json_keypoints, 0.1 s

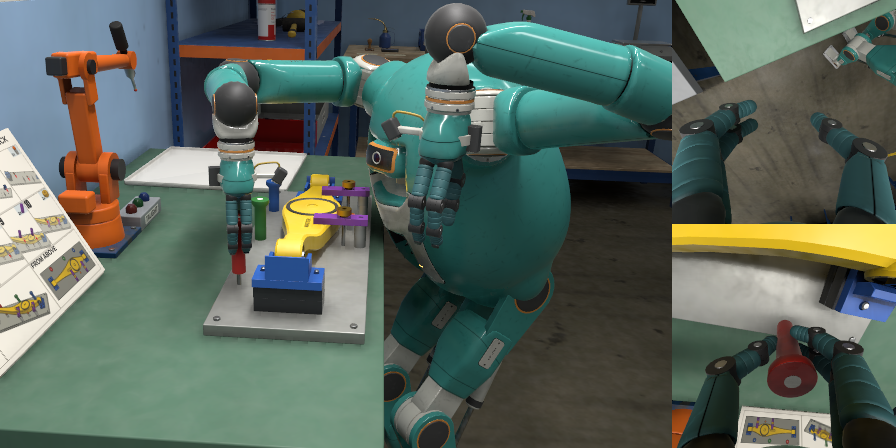R 475 114 898, 1 4 -100, 18 98 4, 13, tips 0 -14 145, 12 15 146, -12 17 147. L 296 463 1034, 0 -1 -100, -76 -65 1, 59, tips 0 39 145, 12 -38 147, -12 -38 147. Base. Camera 727 1178 1330, -35 -87 -34, -93 37 3
{"right": {"points": [474.5, 108.2, 1017.4, 472.4, 97.5, 896.8, 478.3, 129.5, 898.2], "thumb": [0.0, -14.0, 144.9], "index": [11.5, 14.6, 146.0], "middle": [-11.5, 16.8, 146.6]}, "left": {"points": [296.7, 465.0, 1153.7, 266.4, 437.5, 1034.1, 326.5, 489.4, 1033.3], "thumb": [0.0, 38.8, 145.5], "index": [11.5, -37.9, 146.9], "middle": [-11.5, -37.6, 146.6]}, "base": [0.0, 0.0, 0.000]}

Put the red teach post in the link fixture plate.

{"right": {"points": [474.2, 108.1, 1012.4, 473.5, 103.7, 892.1, 477.1, 123.3, 893.0], "thumb": [0.0, 10.9, 132.0], "index": [11.5, -3.4, 137.4], "middle": [-11.5, -6.1, 136.6]}, "left": {"points": [296.6, 465.4, 1153.7, 265.9, 437.5, 1034.2, 326.8, 490.2, 1033.4], "thumb": [0.0, 39.7, 145.4], "index": [11.5, -38.6, 146.9]}, "base": [-0.2, -0.1, 0.000]}
